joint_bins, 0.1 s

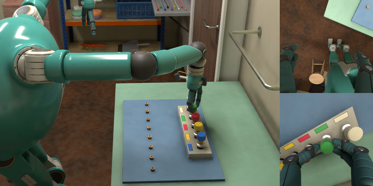R joints 104 53 -85 64 -81 81 166, 624 -238 97, 0 0 -100, 68 73 0, 28, tips 0 -23 145, 12 21 146, -12 22 146. L joints 126 86 -69 130 -55 97 -14, 323 207 313, 0 0 -100, 0 -100 0, 126, tips 0 75 145, 12 -74 147, -12 -74 147. Torso joints 430. Base. Camera -6 -1393 880, 29 82 -49, 94 -33 0

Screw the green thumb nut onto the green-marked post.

128 128 128 128 128 128 128 71 128 128 128 128 128 128 128 128 128 128 128 128 128 128 128 128 255 128 128 128 128 128 128 128 128 128 128 128 128 128
